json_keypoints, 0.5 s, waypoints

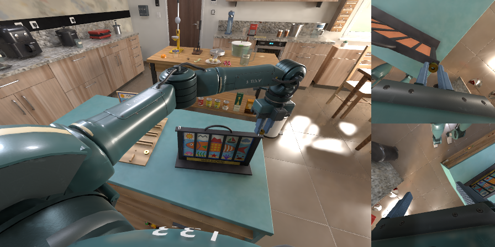R 320 -240 418, 0 0 -100, 0 100 0, 110. L 578 40 225, 0 0 -100, 65 -76 0, 23. Base. Head 34 40. Camera 100 48 585, 63 43 -64, 56 -83 0
{"right": {"points": [320.1, -239.8, 537.7, 320.1, -304.8, 417.7, 320.1, -174.8, 417.7]}, "left": {"points": [577.9, 39.8, 345.0, 591.5, 24.1, 224.9, 563.7, 56.4, 225.1]}, "base": [0.0, 0.0, 0.000], "head": [0.599, 0.700]}

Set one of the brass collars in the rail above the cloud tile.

{"right": {"points": [320.1, -239.5, 537.8, 320.1, -304.6, 417.8, 320.1, -174.6, 417.8]}, "left": {"points": [577.5, 39.7, 336.5, 584.3, 32.6, 216.5, 571.0, 48.0, 216.6]}, "base": [-0.1, 0.2, 0.000], "head": [0.598, 0.700]}
